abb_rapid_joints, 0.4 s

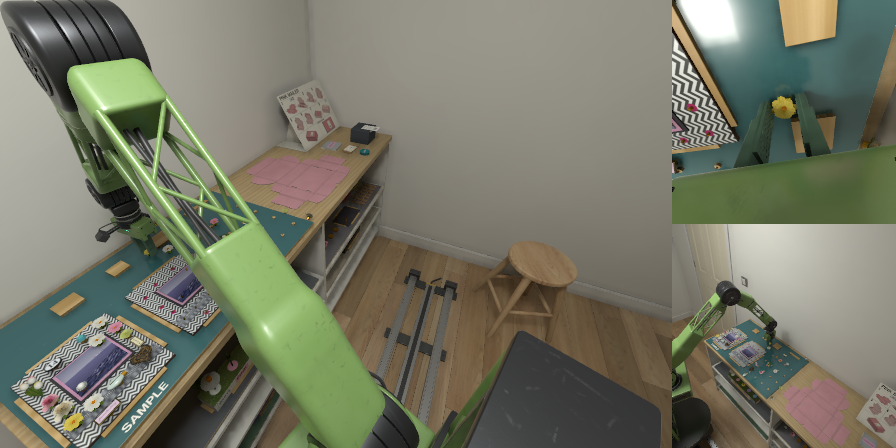R joints -3 42 100 0 38 72, 874 45 23, 0 0 -100, 93 36 0, 30. Torso joints 538. Base. Camera -2 131 671, 52 -58 -63, -74 -67 0
MoveAbsJ [-3.1,41.9,100.3,0.3,37.7,71.5], vmax, fine, tool0;
g_MoveTo 29.7;
Set_torso [538.0];
Set_base [0.0,0.0,0.0];

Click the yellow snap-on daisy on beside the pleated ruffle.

MoveAbsJ [-3.6,37.6,104.1,0.3,38.1,77.7], vmax, fine, tool0;
g_MoveTo 23.8;
Set_base [0.0,0.1,0.0];
